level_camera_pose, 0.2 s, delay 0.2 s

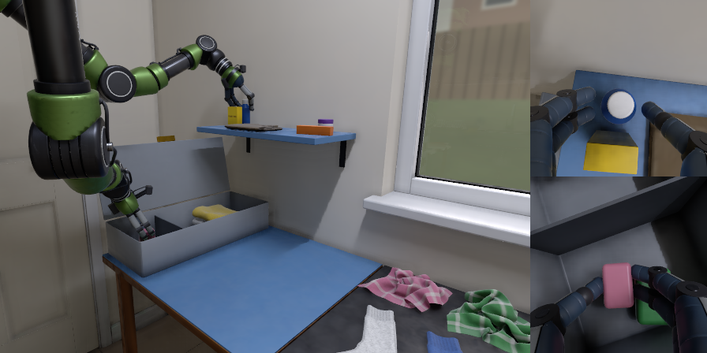R -363 394 956, 36 90 25, 54 2 -84, 25, tips 0 -22 145, 12 20 146, -12 20 146. L -77 18 1243, 35 85 40, 76 0 -65, 49, tips 0 34 145, 12 -33 147, -12 -33 146. Base. Camera 467, 0 22 98, 100 -1 0
R409598489536590525554502416025t500500500i500500500m500500500 L481504561535585540576500435049t500500500i500500500m500500500 B500500500

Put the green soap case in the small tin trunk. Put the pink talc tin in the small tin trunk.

R409598489536590525554502416026t500498500i500502500m500502500 L481504561535585540576500435039t500495500i500506500m500506500
